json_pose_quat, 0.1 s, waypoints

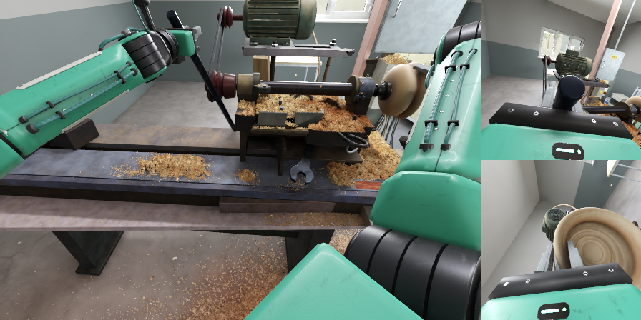R 305 -968 334, 98 -14 14, 7 -42 -90, 29. L 694 -382 463, 52 -85 8, -85 -52 2, 23. Camera 114 -56 559, 59 -50 -63, -65 -76 0
{"right": {"position": [0.305, -0.968, 0.334], "rotation": [0.366, -0.521, 0.395, -0.662], "gripper": 0.029}, "left": {"position": [0.694, -0.382, 0.463], "rotation": [0.366, 0.596, -0.324, 0.637], "gripper": 0.023}}

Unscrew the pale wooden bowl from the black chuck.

{"right": {"position": [0.325, -0.986, 0.342], "rotation": [0.375, -0.549, 0.511, -0.545], "gripper": 0.046}, "left": {"position": [0.699, -0.392, 0.453], "rotation": [0.361, 0.599, -0.329, 0.635], "gripper": 0.000}}
